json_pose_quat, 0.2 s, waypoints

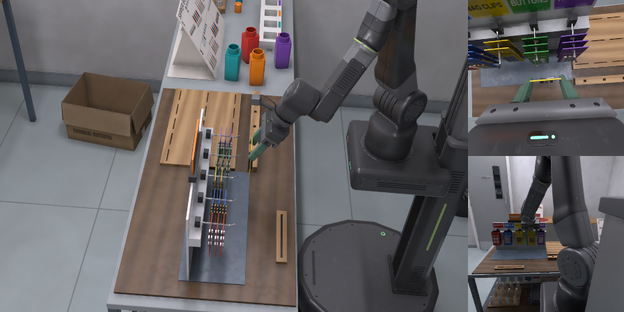R 481 194 217, 49 1 -87, 2 -100 0, 54. Base. Camera 491 1485 1375, 3 -73 -68, -100 -7 4
{"arm": {"position": [0.481, 0.194, 0.217], "rotation": [0.002, -0.967, -0.010, -0.255], "gripper": 0.054}, "base": [0.000, 0.000, 0.000]}

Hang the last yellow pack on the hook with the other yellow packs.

{"arm": {"position": [0.482, 0.215, 0.215], "rotation": [0.003, -0.966, -0.010, -0.258], "gripper": 0.049}}
